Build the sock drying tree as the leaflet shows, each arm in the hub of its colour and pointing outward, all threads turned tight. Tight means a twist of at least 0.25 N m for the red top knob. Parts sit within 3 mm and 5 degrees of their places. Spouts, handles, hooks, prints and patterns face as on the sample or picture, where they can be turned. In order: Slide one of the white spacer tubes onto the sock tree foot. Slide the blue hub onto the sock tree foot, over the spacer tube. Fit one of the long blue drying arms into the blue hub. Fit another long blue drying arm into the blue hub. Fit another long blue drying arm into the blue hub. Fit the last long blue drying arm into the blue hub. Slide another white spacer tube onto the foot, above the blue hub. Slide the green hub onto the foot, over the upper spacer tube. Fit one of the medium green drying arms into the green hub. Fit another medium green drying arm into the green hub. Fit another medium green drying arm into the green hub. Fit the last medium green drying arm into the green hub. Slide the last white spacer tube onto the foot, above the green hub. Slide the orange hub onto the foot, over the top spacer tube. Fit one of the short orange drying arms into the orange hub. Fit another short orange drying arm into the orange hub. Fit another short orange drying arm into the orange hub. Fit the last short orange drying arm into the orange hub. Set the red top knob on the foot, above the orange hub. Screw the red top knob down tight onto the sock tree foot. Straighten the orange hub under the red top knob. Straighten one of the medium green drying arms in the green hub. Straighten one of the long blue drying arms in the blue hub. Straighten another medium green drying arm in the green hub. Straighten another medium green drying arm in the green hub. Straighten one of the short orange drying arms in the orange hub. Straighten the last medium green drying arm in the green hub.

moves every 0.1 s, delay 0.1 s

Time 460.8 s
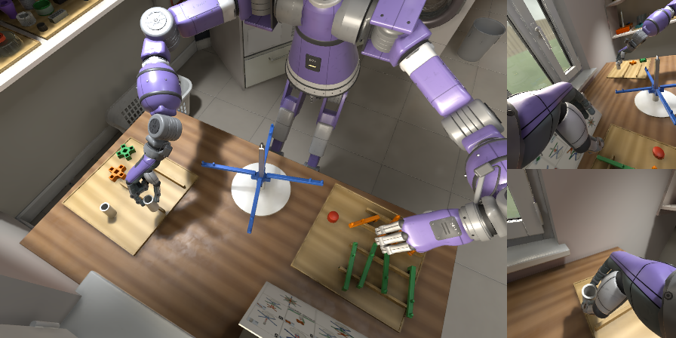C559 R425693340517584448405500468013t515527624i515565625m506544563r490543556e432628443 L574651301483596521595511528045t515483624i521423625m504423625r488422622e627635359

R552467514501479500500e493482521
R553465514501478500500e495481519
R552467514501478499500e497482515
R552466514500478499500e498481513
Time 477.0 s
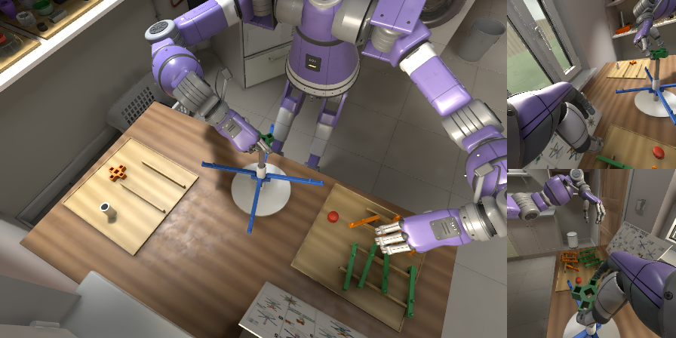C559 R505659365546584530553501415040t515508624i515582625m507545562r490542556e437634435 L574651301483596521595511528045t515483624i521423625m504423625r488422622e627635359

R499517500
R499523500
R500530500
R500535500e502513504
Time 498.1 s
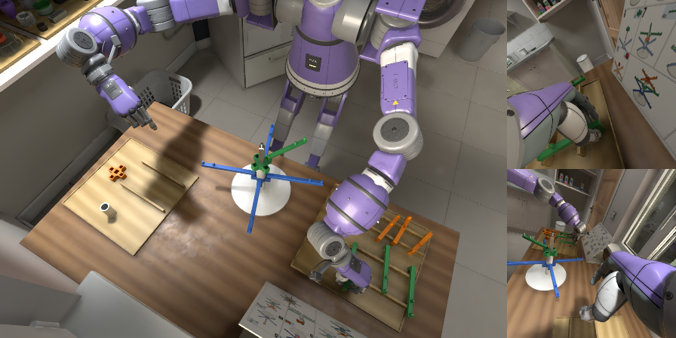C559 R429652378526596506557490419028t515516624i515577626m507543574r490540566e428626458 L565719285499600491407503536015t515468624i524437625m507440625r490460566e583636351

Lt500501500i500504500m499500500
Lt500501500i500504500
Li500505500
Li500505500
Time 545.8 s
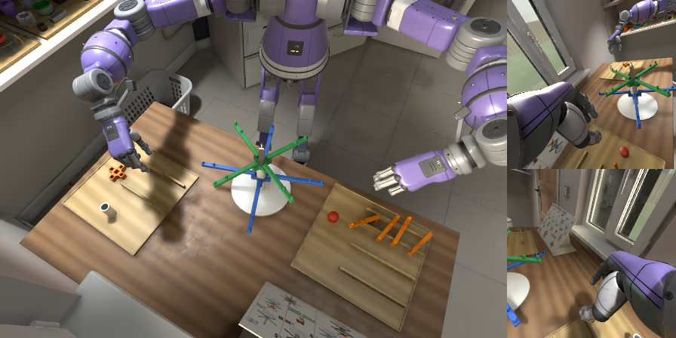C559 R422672357535593495501494400028t515516624i515577626m507543574r490540566e411630457 L578652332482597519593511534024t515472624i524434625m506434625r490460566e628611398

R464532497500534495500
R464532498500534495500
R466533498499534495500
R467532499498535495500
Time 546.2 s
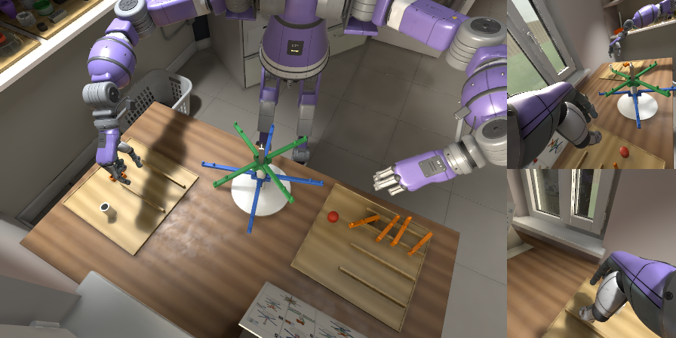C559 R408686354536591477454496411028t515516624i515577626m507543574r490540566e411630460 L578652332482597519593511534024t515472624i524434625m506434625r490460566e628610398

R469530499498534495500
R471529500498534495500
R473527500497535496500
R476524501497534497500
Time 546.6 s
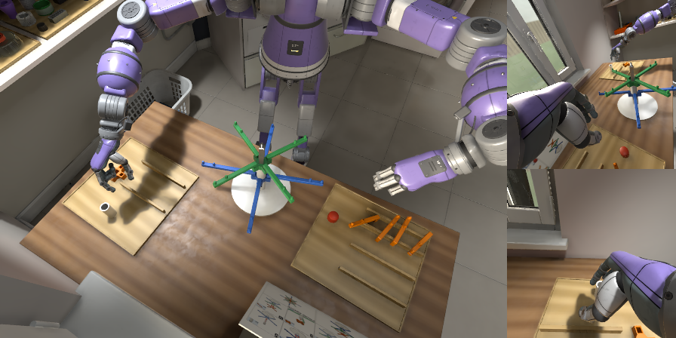C559 R397696354529588462422498437028t515516624i515577626m507543574r490540566e412633460 L578652332482597519593511534024t515472624i524434625m506434625r490460566e628610398

R477522501497535498500
R481519501497533498500
R485515501497529499500
R489512501498522499500e506511486
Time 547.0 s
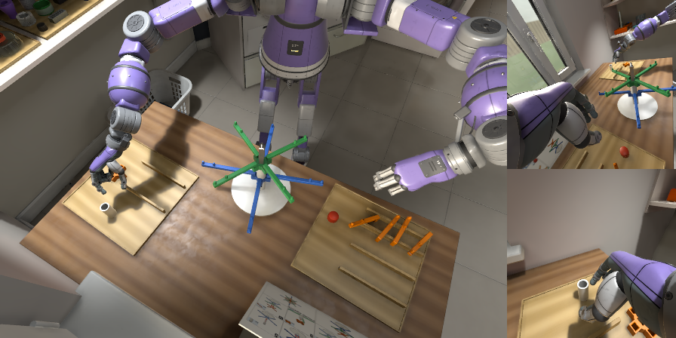C559 R388704353511585448402500478028t515516624i515577626m507543574r490540566e414640456 L578652332482597519593511534024t515472624i524434625m506434625r490460566e628610398

R493507500499514500500
R496503500499507500500
hold
R500501501500501500500
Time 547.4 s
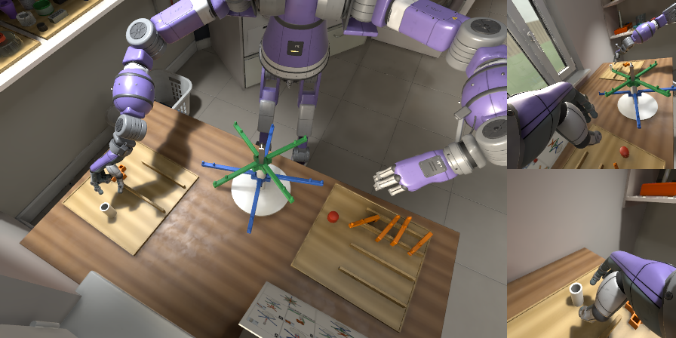C559 R385707353503584445400500496028t515516624i515577626m507543574r490540566e416644452 L578651331482597519593511534024t515472624i524434625m506434625r490460566e628611398

hold
hold
R497501493
R493503486
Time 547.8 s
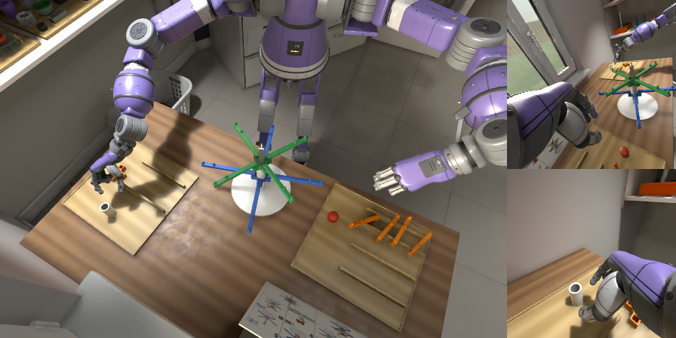C559 R385707353502584445400500497028t515516624i515577626m507543574r490540566e416644452 L578652332482597519593511534024t515472624i524434625m506434625r490460566e628611398

R489506478
R488510475
R492516481
R496520490
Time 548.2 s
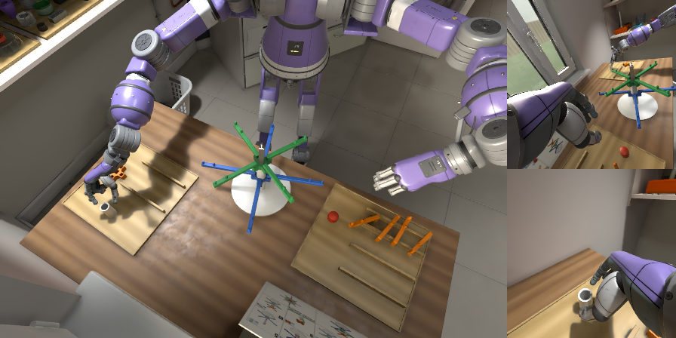C559 R381710344503584446400501496028t515516624i515577626m507543574r490540566e421647443 L578652331482597519593511534024t515472624i524434625m506434625r490460566e628611398

R498517497
R499511500
hold
hold
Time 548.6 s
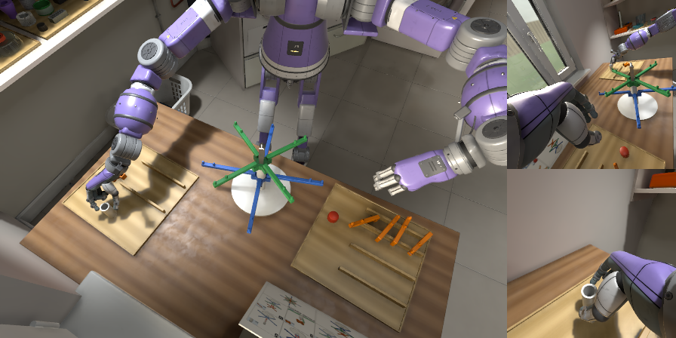C559 R380716343502584445400500496028t515516624i515577626m507543574r490540566e425651438 L578652332482597519593511534024t515472624i524434625m506434625r490460566e628611398

hold
Rt500503500i500496500
Rt500505500i500494500
hold
Rt500504500i500494500
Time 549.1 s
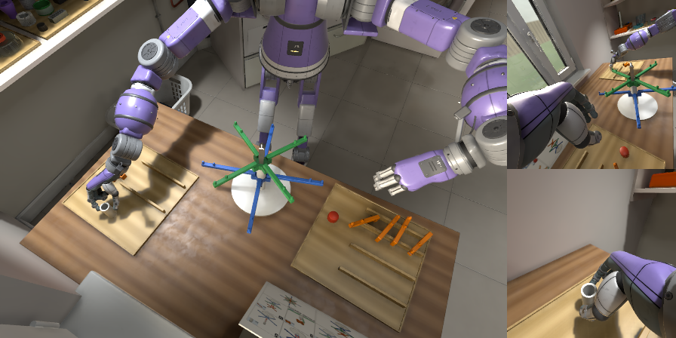C559 R380716343502584445400500496023t515520624i515572626m507543574r490540566e426651438 L578652332482597519593511534024t515472624i524434625m506434625r490460566e628611398

Rt500504500i500494500
Rt500504500i500494500
Rt500504500i500494500
Rt500505500i500494500
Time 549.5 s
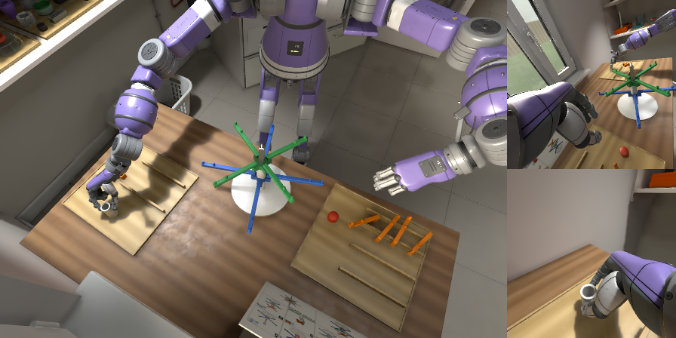C559 R380716343502584445400500496016t515524625i516566626m507543574r490540566e426651438 L578652332482597519593511534024t515472624i524434625m506434625r490460566e628611398

Rt500503500i500496499
Rt500508498i501492497m500500498r500500498
Rt501514496i502487495m500500497r500500497
Rt501515496i502486496m500500497
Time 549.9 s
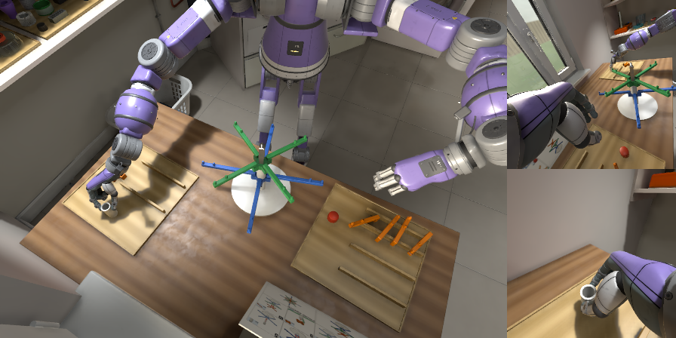C559 R380716343502584445400500496014t515525625i515564625m507543573r490540565e426651438 L578652332482597519593511534024t515472624i524434625m506434625r490460566e628611398

Rt501516496i502486496m500500497r500500497
Rt501515496m500500497r500500497
Rm500500497
Rm500500497r500500497
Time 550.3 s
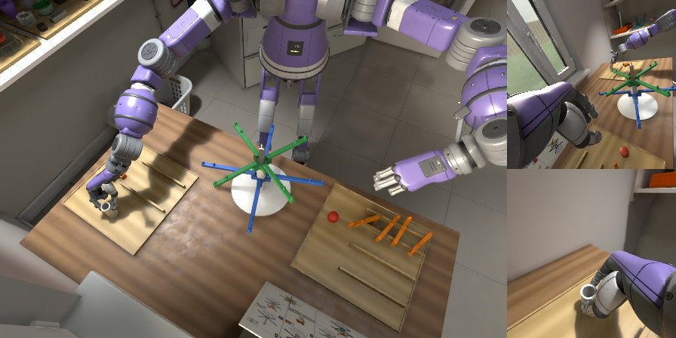C559 R380716343502584445400500496013t515526624i515564625m507543569r490540561e426651438 L578652332482597519593511534024t515472624i524434625m506434625r490460566e628611398

hold
Ri502485495m500500497r500501497
R500496500
R500490500m500500497r500501498
R504482500500497500500
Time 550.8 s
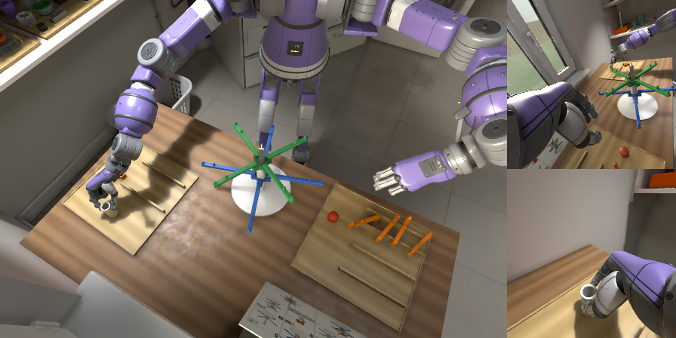C559 R380715343502584445400500496013t515525624i515564625m507544565r490541557e425651438 L578652332482597519593511534024t515472624i524434625m506434625r490460566e628611398

R510475501500494500500
R521470503500488500500m500501499r500501499e482481523
R533467505500482500500e480477529
R544466506500477500500e481476531
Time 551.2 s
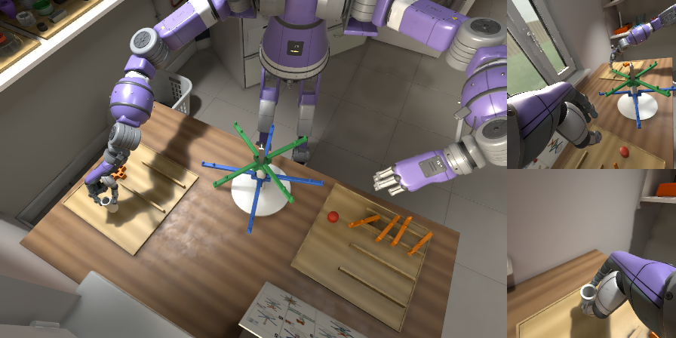C559 R387705344508584446401500485013t515525624i515564625m507544563r490542556e420646444 L578651331482596519593511534024t515472624i524434625m506434625r490460566e628611398

R552468507501474500500
R556467507500473500500
R557467506500475500500
R558467506500477499500
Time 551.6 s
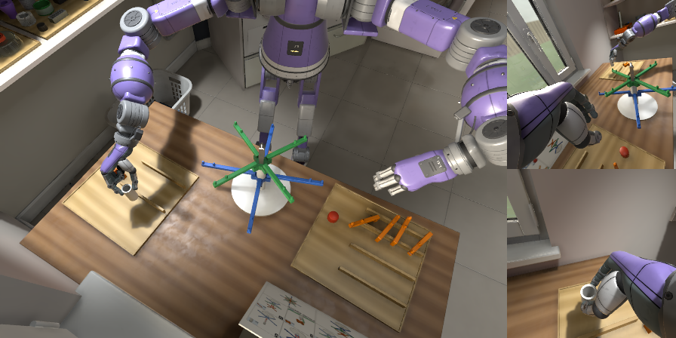C559 R408691348525584452412499452014t515525624i515564625m507545563r490542556e413637455 L578652332482596519593511534024t515472624i524434625m506434625r490460566e628611398

R557469506500480499500
R559469506500481499500
R558470506500483500500
R560469507500485500500e499491497
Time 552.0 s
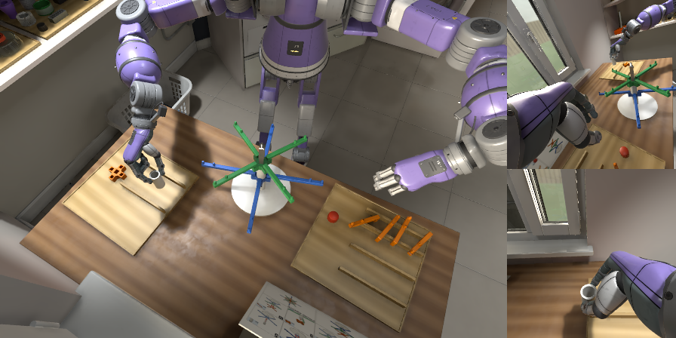C559 R432679351537584461429499430014t515525624i515564625m507545563r490542556e411632460 L578652332482596519593511534024t515472624i524434625m506434625r490460566e628611398

R558470507500487500500
R560470507500488499500
R558471507500490499500
R559471508500491500500
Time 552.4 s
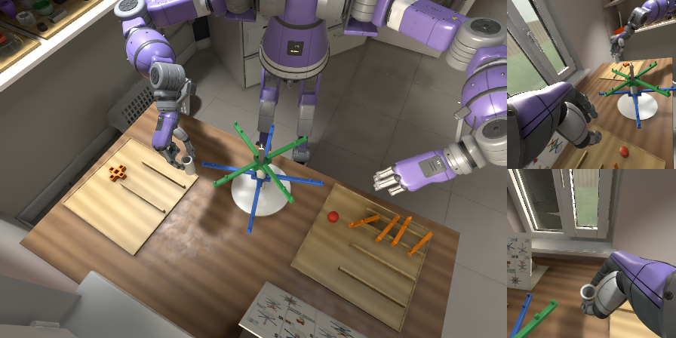C559 R456666356544584468442499419014t515525624i515564625m507545563r490542556e411630458 L578652332482597519593511534024t515472624i524434625m506434625r490460566e628611398

R559471508500492500500
R559472509501494500500e510500467
R558472509500496499500e514498462
R557474510500497500500e516497459
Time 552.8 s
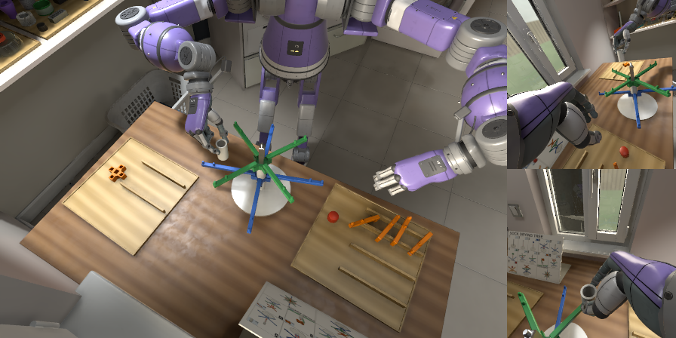C559 R480654360546584473450499413014t515525624i515564625m507545563r490542556e415631447 L578651332482597519593511534024t515472624i524434625m506434625r490460566e628611398

R555477510500497500500
R544484508
R532491506
R519499504
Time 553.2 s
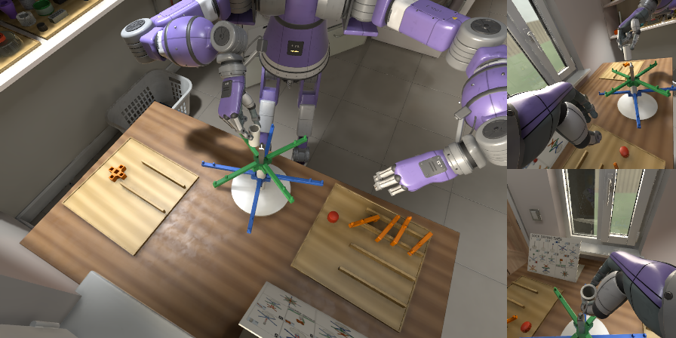C559 R502646365547584474453499412014t515525624i515564625m507545563r490542556e425630428 L578652331482597519593511534024t515472624i524434625m506434625r490460566e628611398

R508503502
R502504500
hold
Rt500515497r500501500
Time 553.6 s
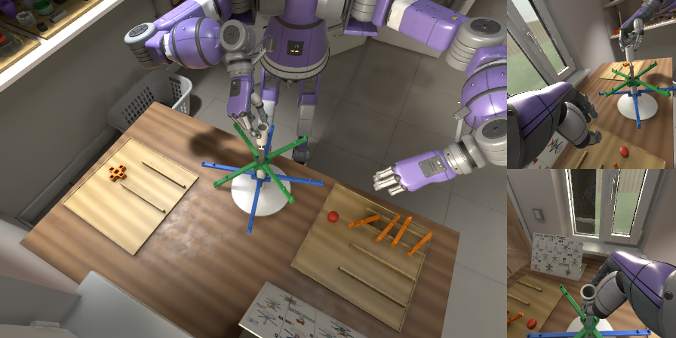C559 R504647366547584474453499412014t515525624i515564625m507545563r490542556e426630427 L578652332482597519593511534024t515472624i524434625m506434625r490460566e628611398

hold
hold
R500501500500499500500
R500503500
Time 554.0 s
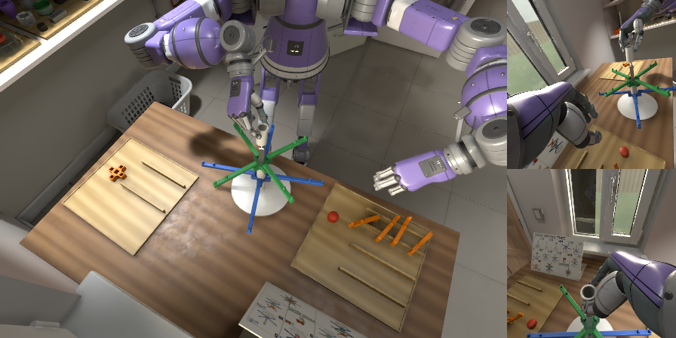C559 R504647366547584474453499412014t514525625i515563625m507545563r490543556e426631427 L578652332482597519593511534024t515472624i524434625m506434625r490460566e628611398

R500506500
R500509501501500500500
R500511501
R500513500
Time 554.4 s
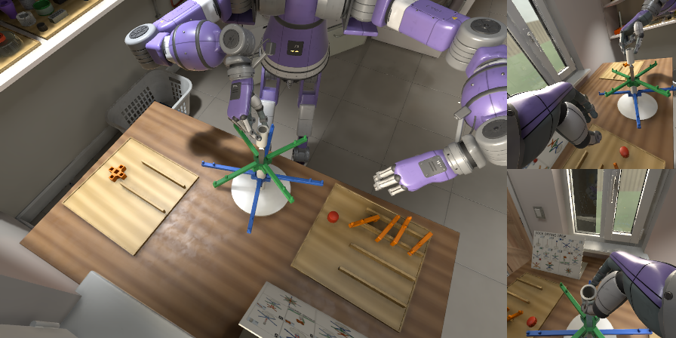C559 R504650366547584475454500411014t514525625i515563625m507545563r490543556e426632427 L578652332482597519593511534024t515472624i524434625m506434625r490460566e628611398

R500516499
R500522500
R500530500e498512508
R500536500e498514509
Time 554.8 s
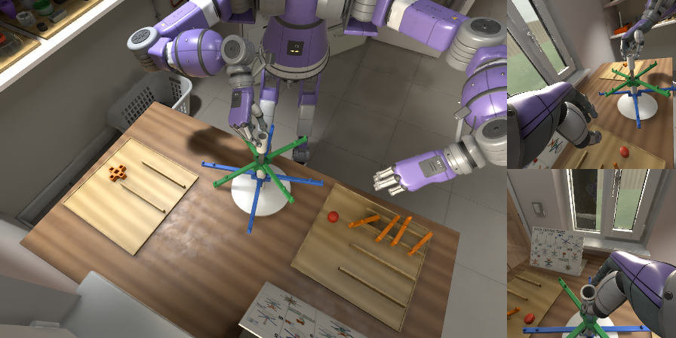C559 R504658366547585475454500411014t514525625i515563625m507545563r490543556e425635429 L578652332482597519593511534024t515472624i524434625m506434625r490460566e628611398

R499535500
R500531501
R500520501
R500512500
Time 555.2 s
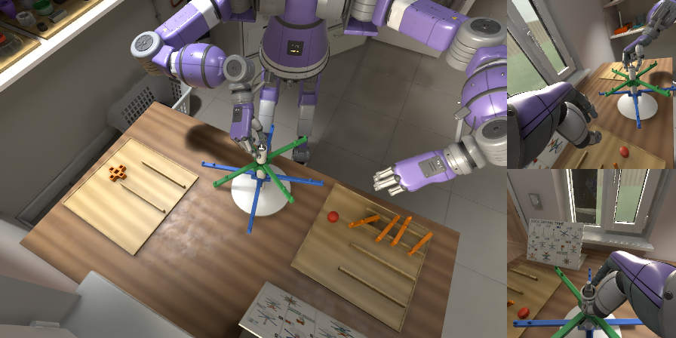C559 R504671366547585475453500411013t515526625i515564625m507545563r490543556e425641432 L578652331482597519593511534024t515472624i524434625m506434625r490460566e628611398

R500504500
hold
hold
Rt501511497i502489497
Rt500504499i500496499
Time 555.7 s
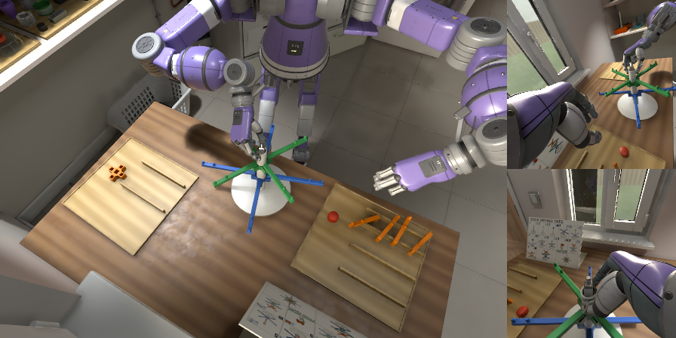C559 R504673366547584475453500411013t515526625i515564625m507545563r490543556e425643433 L578652332482597519593511534024t515472624i524434625m506434625r490460566e628611398

Rt500499500i500501500
Rt500499500i500501500
Rt500498500i500502500
Rt500498500i500502500
Rt500495500i500506500m500500502r500499502
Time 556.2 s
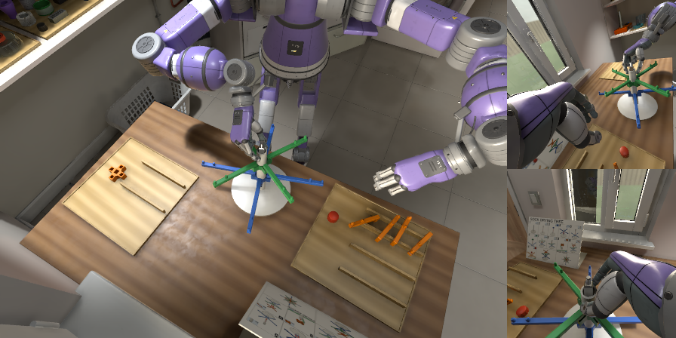C559 R504673366547584475453500411017t515523625i515566625m507545563r490543556e425643433 L578652332482597519593511534024t515472624i524434625m506434625r490460566e628611398

Rt500493500i500509500m500499506r500499505
Rt500495500m500498507r500497506
Rm499499507r500498506
Rm499500505r500499505
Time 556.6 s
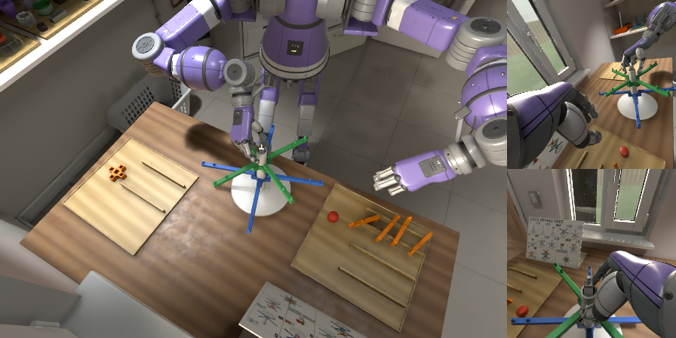C559 R504673366547584475453500411026t515517625i515575625m507543569r490541561e425643433 L578652332482597519593511534024t515472624i524434625m506434625r490460566e628611398

hold
Rm500501502r500500502
R498497501
R495494503r500500501
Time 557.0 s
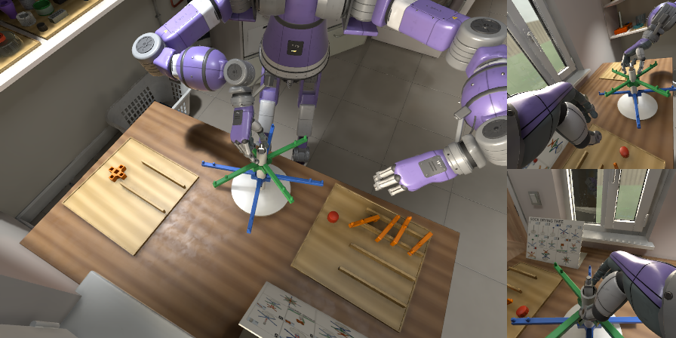C559 R504673366547584475453500411028t515517625i515576625m506543573r490540565e425643433 L578652332482597519593511534024t515472624i524434625m506434625r490460566e628611398

R490489506
R485487508
R479486507500500501500
R473488505501499502500
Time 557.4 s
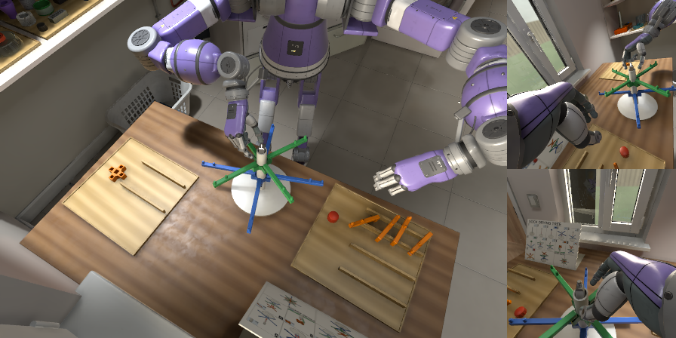C559 R499668368547584475453500412028t515517625i515576625m506544574r490540566e422640436 L578652332482596519593511534024t515472624i524434625m506434625r490460566e628611398

R465495499502499503500
R458504492503500504500t500498500i500503500e487485523
R452513487504500505500t500492500i500508500e489487522
R447519485503500506500t500487500i500513500
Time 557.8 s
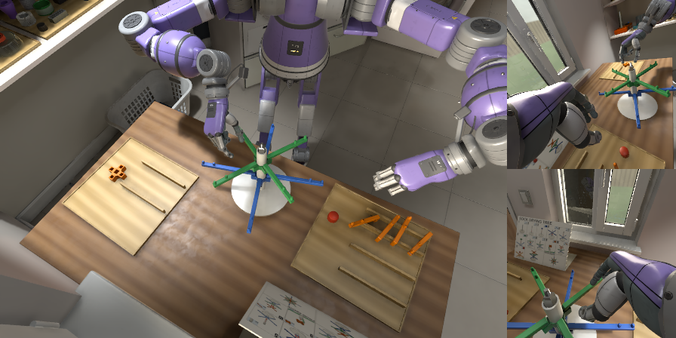C559 R484668366543587478454500411029t515516625i515577625m506544574r490540566e416634445 L578652332482596519593511534024t515472624i524434625m506434625r490460566e628611398

R444523487503500505500t500485500i500515500
R442526489503500504500
R442525491502501504500
R443525494501501504500
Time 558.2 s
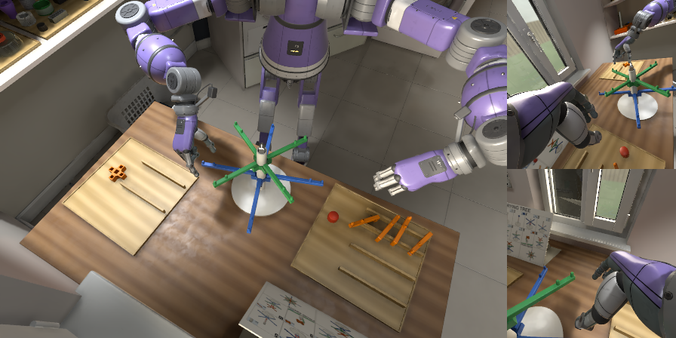C559 R461677360537591482454501411053t515501625i515593626m506544574r490540566e412632454 L578652332482597519593511534024t515472624i524434625m506434625r490460566e628611398

R441525496502501504500
R441525498502501504500
R441525501502501503500
R443525504501501503500
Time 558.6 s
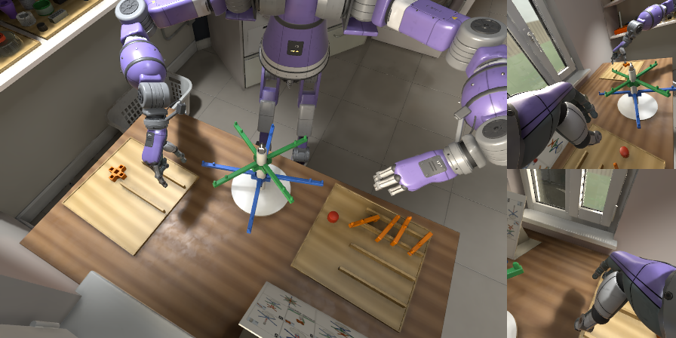C559 R437688358532593484453501412054t515500625i515594626m506544574r490540566e411631459 L578652332482597519593511534024t515472624i524434625m506434625r490460566e628611398

R442524507501501504500e499497505
R442523510502501504500
R443520512502501504500
R444522517502500503500
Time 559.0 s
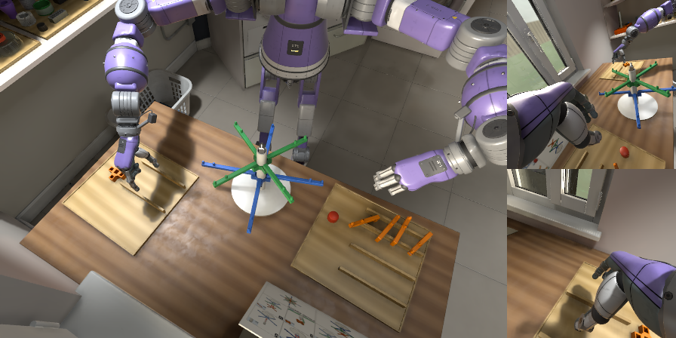C559 R413697361528595485452501412054t515500625i515594626m506544574r490540566e411630461 L578651332482597519593511534024t515472624i524434625m506434625r490460566e628610398

R444520522502500504500
R446517526502501504500
R449515532502501504500
R452513536502500504500
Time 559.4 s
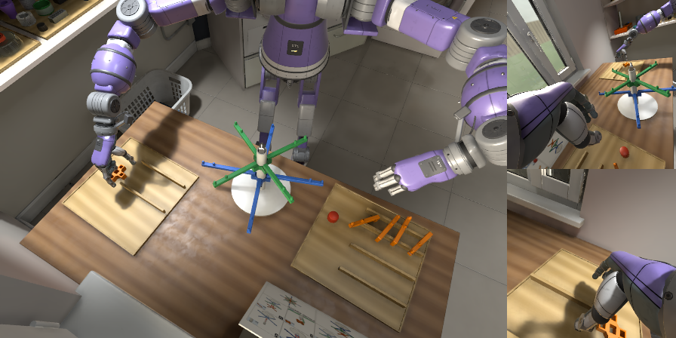C559 R390705369524596488452501413054t515500625i515594626m506544574r490540566e411632463 L578652332482597519593511534024t515472624i524434625m506434625r490460566e628610398

R458509537502500503500
R465507535502500503500
R476505526
R484503519501500502500
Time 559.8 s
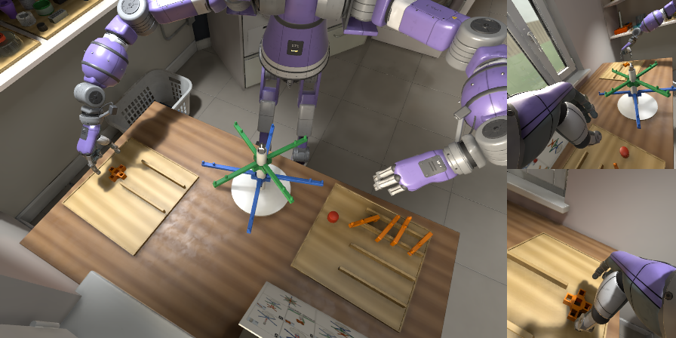C559 R373709383519598490452501413054t515500625i515594626m506544574r490540566e410632467 L578652332482597519593511534024t515472624i524434625m506434625r490460566e628610398

R493501509
hold
hold
hold
hold
